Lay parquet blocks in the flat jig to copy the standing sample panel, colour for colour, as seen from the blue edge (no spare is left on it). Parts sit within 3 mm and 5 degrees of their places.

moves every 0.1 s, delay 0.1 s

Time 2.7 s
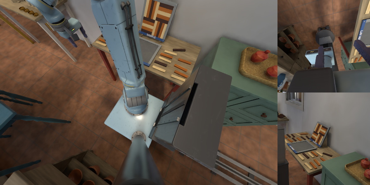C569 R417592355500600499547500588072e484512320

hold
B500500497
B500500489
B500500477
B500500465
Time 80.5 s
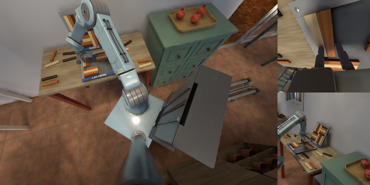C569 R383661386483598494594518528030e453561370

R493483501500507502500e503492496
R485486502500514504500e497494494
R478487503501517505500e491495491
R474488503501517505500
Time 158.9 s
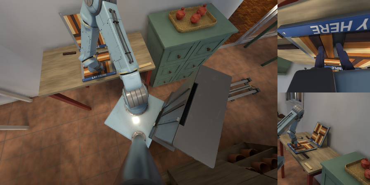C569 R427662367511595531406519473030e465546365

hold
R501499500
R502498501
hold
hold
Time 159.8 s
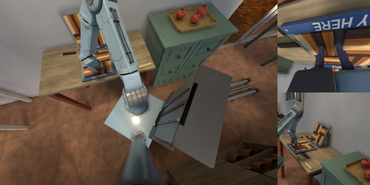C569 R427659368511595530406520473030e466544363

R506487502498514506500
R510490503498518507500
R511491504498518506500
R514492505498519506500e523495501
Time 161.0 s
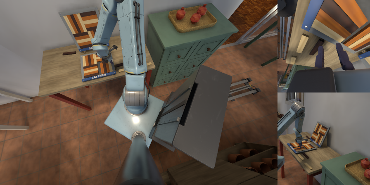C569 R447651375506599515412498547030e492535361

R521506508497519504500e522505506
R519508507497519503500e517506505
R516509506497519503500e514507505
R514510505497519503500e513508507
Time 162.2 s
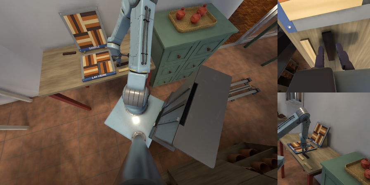C569 R460662380501600499467501595030e505544370

hold
R500502500
R501508500
R501514500
R500512500
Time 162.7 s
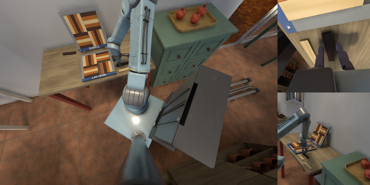C569 R460663380501600499467501594030e505545371

R500505500501500501500
hold
hold
hold
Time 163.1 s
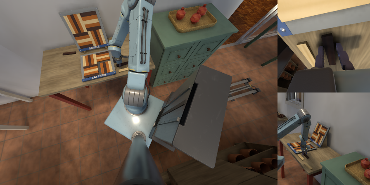C569 R460667380500600500467500594030e504547372

R500500500500500500470
hold
hold
hold
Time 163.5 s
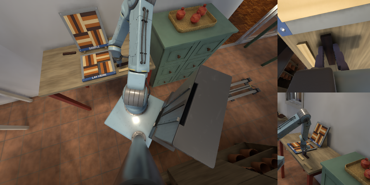C569 R460667380500600500467500594023e504547372

hold
hold
R499495500
R499486500
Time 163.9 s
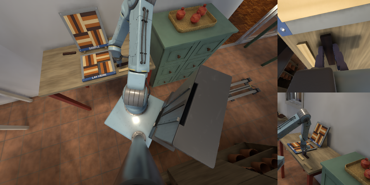C569 R460666380500600500467500594022e504547372

R500484500
R501491500
hold
R500500500
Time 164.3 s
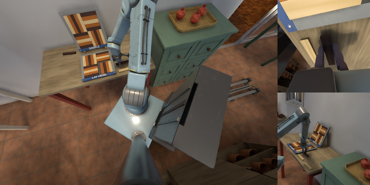C569 R460662380500600500467500594022e505543369

hold
R496494500498500500500e506501500
R488483501496500500500e509500499
R478476502494501501500e504499499
R468476503494501501500e495501502
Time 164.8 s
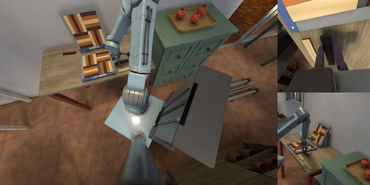C569 R458658380500600497467503594022e507543369

R461480504494501501500
R456483505493501501500
R452488505493501501500
R452494505494501501500
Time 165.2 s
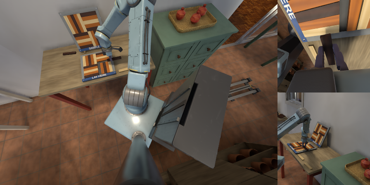C569 R442649381498599488469511594022e502545371

R453500505494500501500
R459506504494500500500e473526516
R468513503494501500500
R479518502495501501500
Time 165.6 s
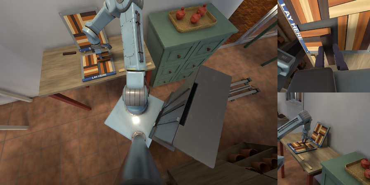C569 R422648383498598478469520593022e490554377

R490516501497501501500
R497509500
R499502500
hold
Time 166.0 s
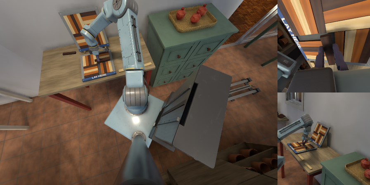C569 R416654384497596473470525592022e485562381

hold
R501506501
R502512502
R501510504501500500500
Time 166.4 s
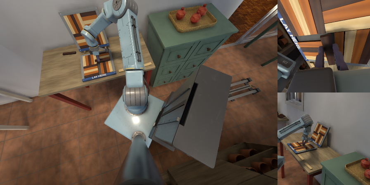C569 R417656384497596473470524592022e485562381

R500504506504501501500
R499503505510501503500
R500504501515502504500
R501505499515501505500
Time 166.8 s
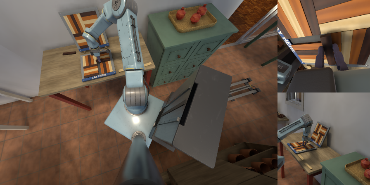C569 R417659386494598483471515595022e484562381

R501506500511500504500
R502505501506500502500
R502502501502500500500
R502503501501500497500
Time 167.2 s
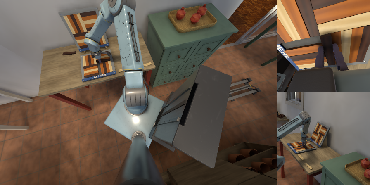C569 R417661386489599497472500596022e483556377

R501504501502500494500
hold
R500501500501500499510
R500500500500500500508
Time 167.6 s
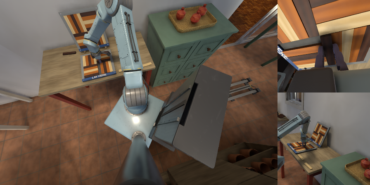C569 R418662386494600498472500596022e479556376

hold
hold
hold
R501499499
R501498497
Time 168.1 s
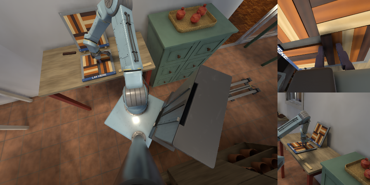C569 R418662386495600498472500596030e479556376

R501498497
R500499498
hold
hold
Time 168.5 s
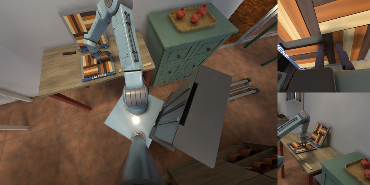C569 R418661385495600498472500596030e479555376

hold
R500495500
R502489499500500499500
R513484496502500494500
R525482492504499488500e499477483
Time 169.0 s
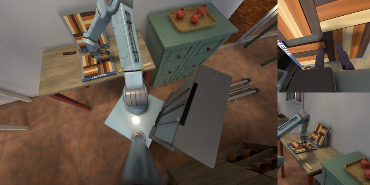C569 R419658384496600498472500596030e480553375

R536483486505499485500e500474480
R545487482505499485500
R549492481505499485500
R551496481504499485500
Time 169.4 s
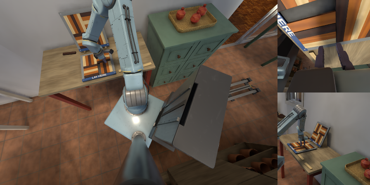C569 R436652378517598506470499596030e480542366

R551500481504499485500e498486485
R551504481504499484500e495492490
R547510482505499484500e488500496
R541515484505499485500e483508503
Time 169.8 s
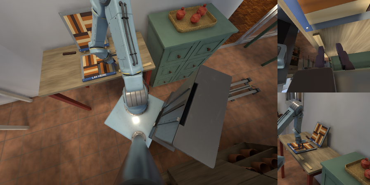C569 R457652370538591513469500595030e479535360

R530520489504499486500
R518521494503500488500
R507514498502500493500
hold
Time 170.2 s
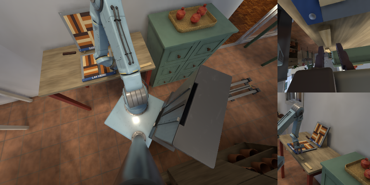C569 R469660366554582518468500595030e471541363

hold
hold
R500509499
R500515499
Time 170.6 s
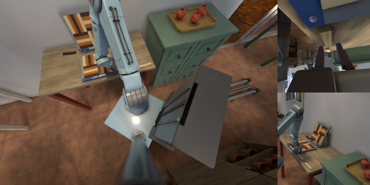C569 R469661366555582519468500595030e469543364

R500513500499500500500
hold
hold
R500500500500500500470
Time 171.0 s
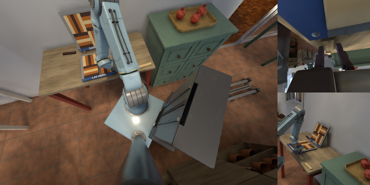C569 R469665366555582518468501595030e467547366

hold
hold
hold
hold
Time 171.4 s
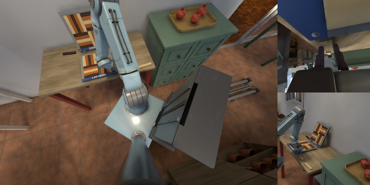C569 R469665366555582518468501595023e467547366

hold
R500498500
R500490500
R500483500
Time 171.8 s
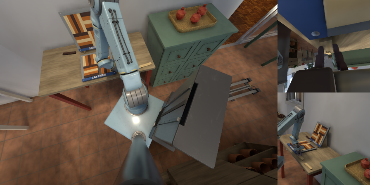C569 R469664366555582518468501595022e467546366

R500487500
hold
hold
R496494501501507504500
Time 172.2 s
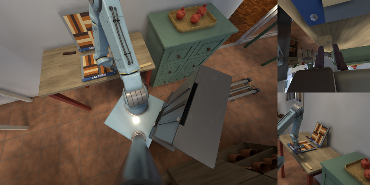C569 R469660366555582518468501595022e469542363

R491489501501514508500
R486486502501517510500e522488496
R483487502500517510500
R480487503499517509500
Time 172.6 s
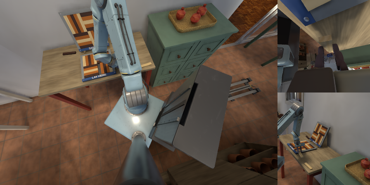C569 R464656367548587509487497599022e475538361

R477488503499517508500
R475490504499517507500
R474490505499518507500
R473492505498518506500
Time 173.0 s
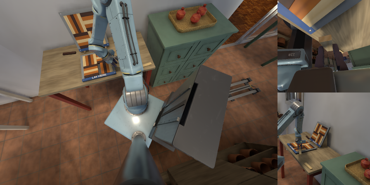C569 R454650368538592496514498599022e480536361

R472493504497518506500e505507508
R472494505497518506500
R472495505496518505500
R471496505496518504500
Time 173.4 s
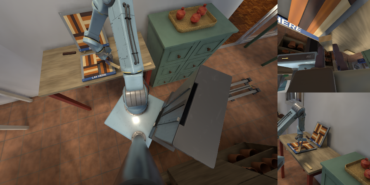C569 R442647370527595484540504592022e481538363

R471498504496518504500
R472499504495519503500
R472500505494519503500
R472501505494518502500e496517514
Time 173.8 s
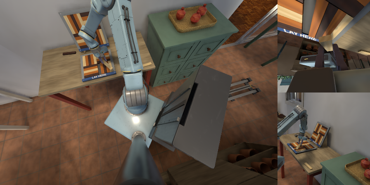C569 R430646372517594471563512577022e479543367

R472502504494518502500
R474505504493518501500
R478506503493517500500
R481508503492517500500
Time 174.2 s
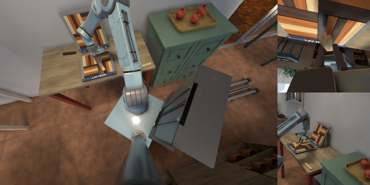C569 R418648374506591459581520555022e477551373

R485509502492517500500
R490511501492515499500
R495511500494512499500
R498508500496507500500
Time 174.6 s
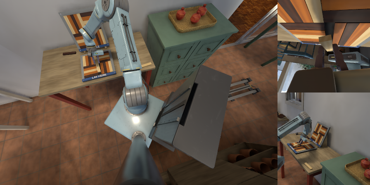C569 R412652374496585448592524532022e475558377

hold
R500500500500500500500
hold
R500501500
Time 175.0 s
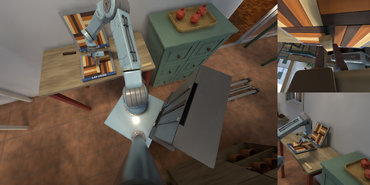C569 R412653374494584447593524528022e476561379

R501506499
R502511498
R503509499501500499500
R504504500501501496500
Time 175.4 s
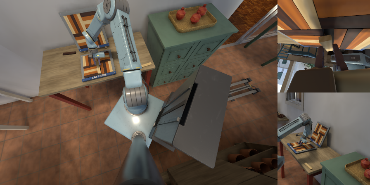C569 R412656374494584447593524528022e475562379

R502503500503501491500
R500504500504501486500
R499506499505501486500
R500506499504501488500
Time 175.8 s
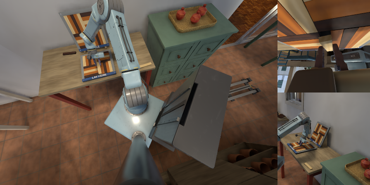C569 R413658374506587451596509527022e469561377

R501505498
R501504497500500497500e498505502
R501503498496500498500e501509505
R501505498494500498500
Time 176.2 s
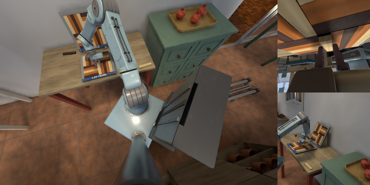C569 R413660373513587452596500527022e464561375

R501504498495500499500
R501502498498500500510
R501501498499500500508
hold
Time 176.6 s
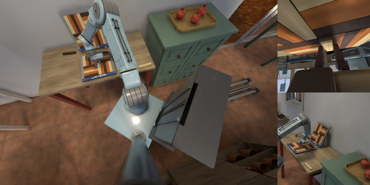C569 R413661373514584448596500527028e463565377

hold
hold
R499499499
R497498499
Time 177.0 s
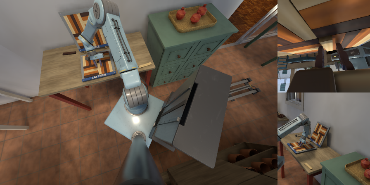C569 R413661373514584447596500527030e463565377

R497498499
hold
hold
hold
R500489499507500502500
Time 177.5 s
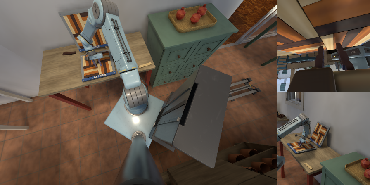C569 R412660372514584447596500527030e463565377

R501478498513500503510
R502468495516500504500
R502467494515500504500
R503464491515499504500
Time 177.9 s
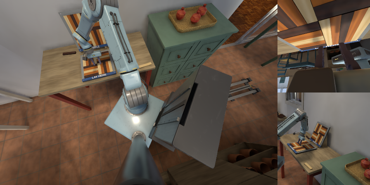C569 R413650371510593464596500527040e465552370

R503464489515499504500e512458465
R503466489516500504500e512461463
R503471490515500504500
R503477489513500504500
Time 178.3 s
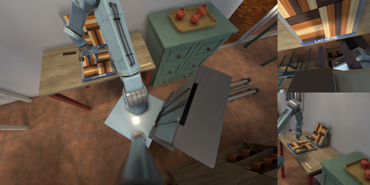C569 R414636367504599487596500527040e470534355

R503482490511500503500
R502489494
hold
R500500501500500500500
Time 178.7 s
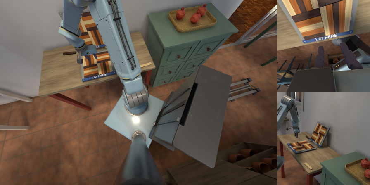C569 R415629364501600499596500527040e472524342

hold
hold
hold
hold
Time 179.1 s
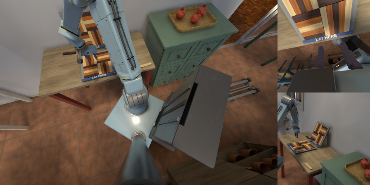C569 R415629363501600499596500527040e472524342

hold
hold
hold
hold
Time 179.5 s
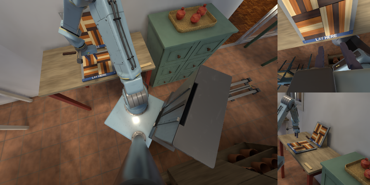C569 R415629364501600499596500527040e472524342

hold
hold
hold
hold
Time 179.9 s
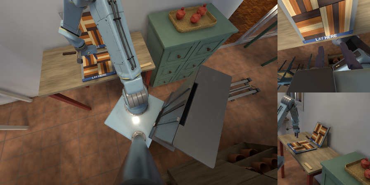C569 R415629364501600499596500527040e472524342

done
